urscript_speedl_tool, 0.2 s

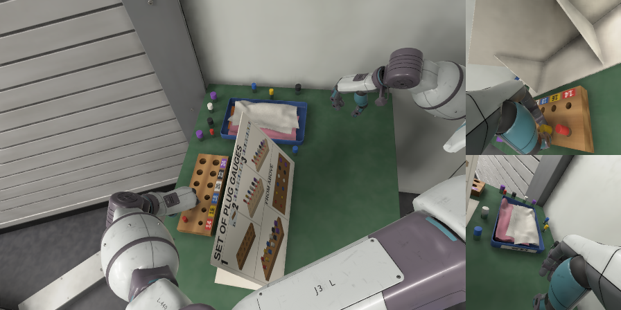R 268 857 689, 1 100 1, -74 0 67, 36, tips 21 29 154, 30 86 154, 6 86 154. L -270 895 391, -8 94 34, -92 6 -39, 1, tips 21 -42 153, 24 -71 155, 9 -56 78. Base. Camera 945, -12 84 53, 99 14 0

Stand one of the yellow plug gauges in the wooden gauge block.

speedl(in_tool([0.000, 0.000, 0.000, 0.00, 0.00, 0.00]), a=5) # right
rq_move(177) # right
set_thumb([0.000, 0.000, 0.000]) # right
set_index([0.000, 0.000, 0.000]) # right
set_middle([0.000, 0.000, 0.000]) # right
speedl(in_tool([0.000, 0.000, 0.000, 0.00, 0.00, 0.00]), a=5) # left
rq_move(245) # left
set_thumb([-0.006, 0.068, 0.016]) # left
set_index([-0.010, -0.069, 0.021]) # left
set_middle([0.000, 0.000, 0.000]) # left
set_base([0.000, 0.000, 0.00])
